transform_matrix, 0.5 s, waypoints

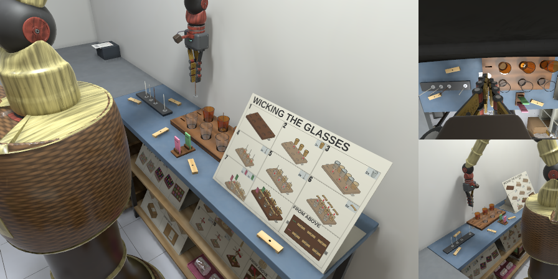R 610 -18 187, 0 1 -100, -27 -96 -1, 1. Camera -273 -730 666, 66 49 -57, 60 -80 1
matrix: 0.963 -0.270 -0.002 0.610 -0.270 -0.963 0.010 -0.018 -0.005 -0.009 -1.000 0.187; gripper: 0.001

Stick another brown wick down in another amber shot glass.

matrix: 0.963 -0.270 -0.001 0.608 -0.270 -0.963 0.003 -0.086 -0.001 -0.003 -1.000 0.142; gripper: 0.000
